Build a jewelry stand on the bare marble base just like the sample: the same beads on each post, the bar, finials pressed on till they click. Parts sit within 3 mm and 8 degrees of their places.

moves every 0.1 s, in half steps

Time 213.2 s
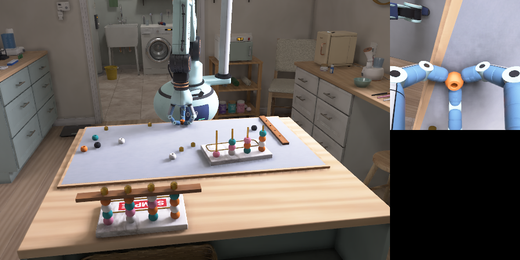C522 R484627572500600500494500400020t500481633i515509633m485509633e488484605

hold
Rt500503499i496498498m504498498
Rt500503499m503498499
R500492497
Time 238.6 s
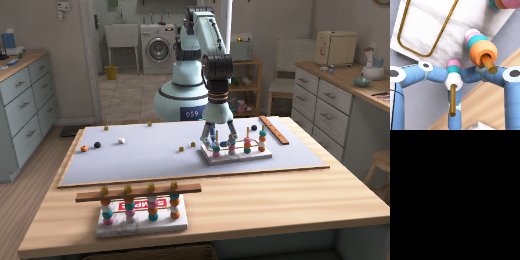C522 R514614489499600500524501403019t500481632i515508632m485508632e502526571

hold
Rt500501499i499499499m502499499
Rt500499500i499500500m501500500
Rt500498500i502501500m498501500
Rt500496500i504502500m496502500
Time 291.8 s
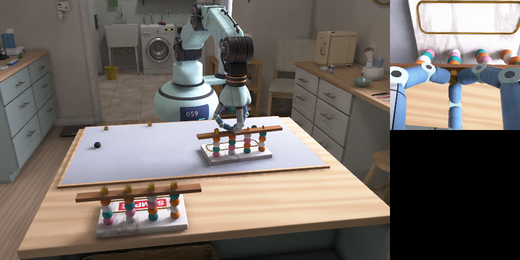C522 R527602492498600502596503472010t500484632i511506632m491506632e509523574

R499492498t500506497i492496495m508495494
Rt500504498i494497496m506496496
R500494500
R500496500i494497495m505496496
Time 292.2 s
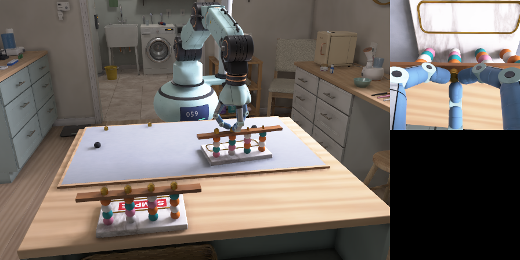C522 R526602492498600502596503472010t500484632i511507633m491506632e509522574

Ri495497495m504496496
Rt500503498i496498496m503497497
Rt500501499i499499499m501499499
Rt500499500i501501500m499501500
Rt500497500i503502501m497502500
Rt500494500i505503500m495503500
Rt500485501i514508500m484509500
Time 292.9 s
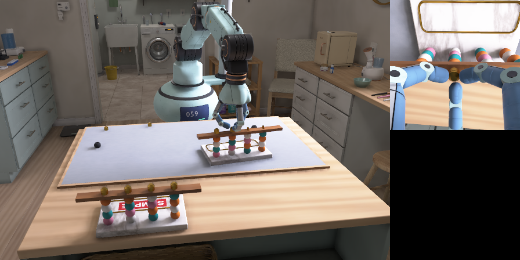C522 R526601492498600502596503472016t500481632i514508633m489507632e508522574

Rt500488501
Rm489506500
R498498501
R488478507499504498500
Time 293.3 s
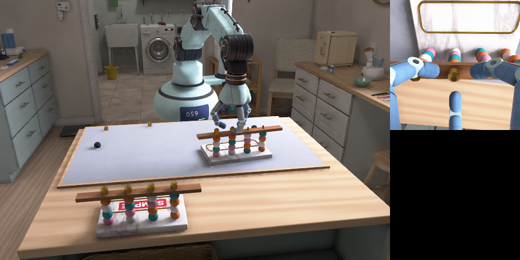C522 R526601492498600502596503472044t500469633i526515632m475515632e508522574

R474460516496506495500t500500499m499500500
R448464531498510497500
R422480544499514498500
R410492551500518500500
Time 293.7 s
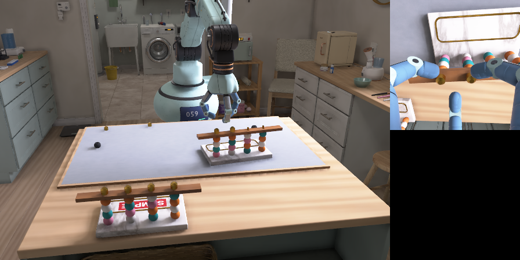C522 R516594498500600500594500465045t500470632i526515633m474515632e502508581

R407496553501518502500
R409498552501518502500
R407500553501518502500
R407500553501518502500
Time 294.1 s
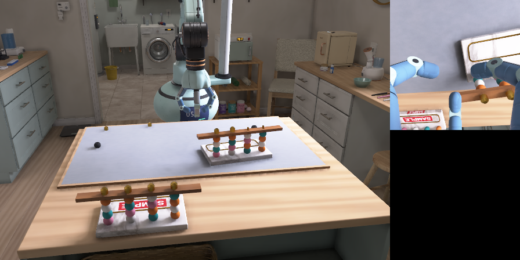C522 R495594510500600500588500452045t500470632i526515633m474515632e493497590

R407500553500518500500
R407500553500518500500
R409498552501516502500
R406498552501516502500
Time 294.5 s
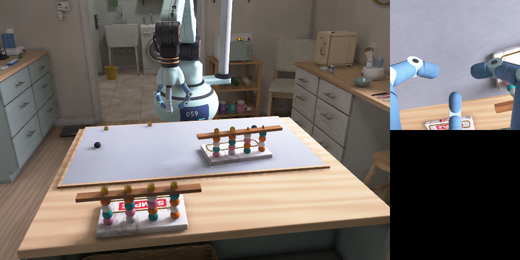C522 R475594522500600500581499441045t500470632i526515633m474515632e485490598

R406500552501518502500
R407500553501518502500
R409500552501518502500
R407500553501518502500
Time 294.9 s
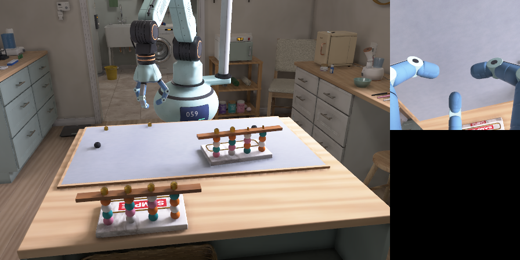C522 R454594533500600500572500431045t500470632i526515633m474515632e477486604

R407500553501518502500
R407500553501518502500
R407504553501518502500
R409510552501518502500
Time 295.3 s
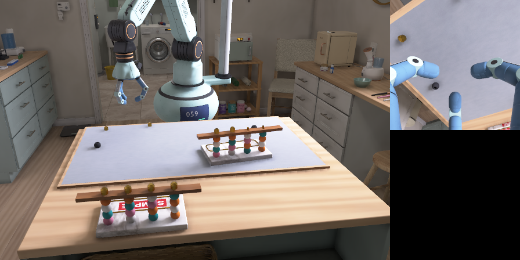C522 R434594545500600500562500421045t500470632i526515633m474515632e470484609

R410520551501516502500
R413534548501516502500
R422550544501516502500
R439566536500512500500
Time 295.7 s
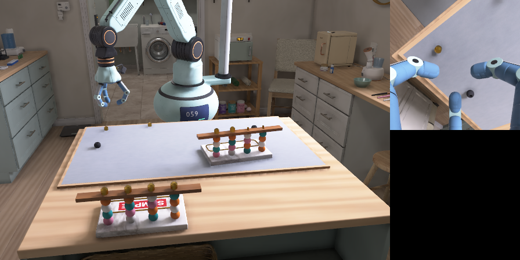C522 R415601556500600500552500414045t500470632i526515633m474515632e460487609

R457576526500508500500
R476570514
R489556506500502503500
R498530501
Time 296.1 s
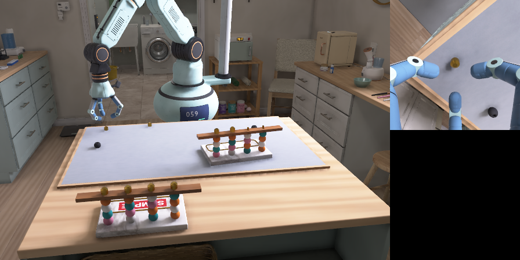C522 R409616559501600500548500412045t500470632i526515633m474515632e452494605

hold
R500500500
hold
R500502500
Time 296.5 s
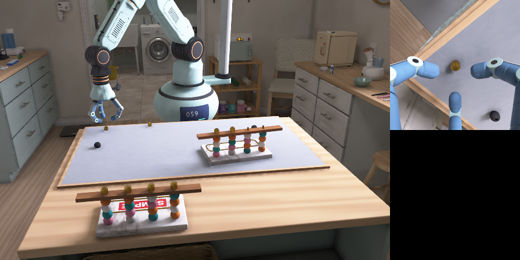C522 R409617559500600500548500412045t500470632i526515633m474515632e452494605

R500516497
R503530495
R502536496
R499534498
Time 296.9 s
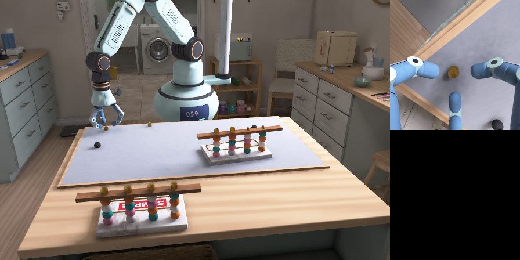C522 R409624559500600500548500412045t500470632i526515633m474515632e450497602

R500524500
R500516500
hold
hold
